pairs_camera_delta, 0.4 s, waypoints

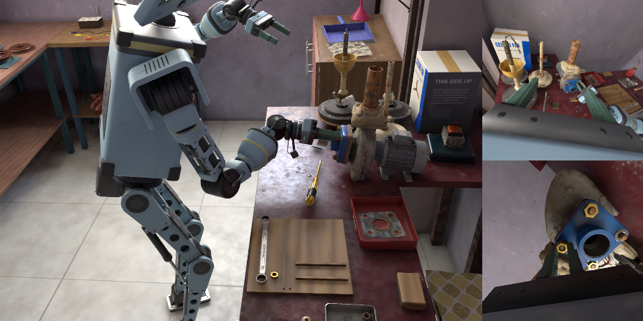R 326 -84 1658, 99 15 -6, 1 34 94, 18. L 143 -450 1748, 81 55 -22, -52 49 -70, 90. Base. Camera 1773, -6 -83 -55

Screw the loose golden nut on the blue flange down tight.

R: position x=-1 y=+4 z=-1 rotation rx=-18.3 ry=-2.7 rz=+2.0 grip=+15 | L: position x=+0 y=+0 z=-1 rotation rx=+0.0 ry=+0.0 rz=+0.1 | base forward=+0 left=+0 turn_left=+0.0
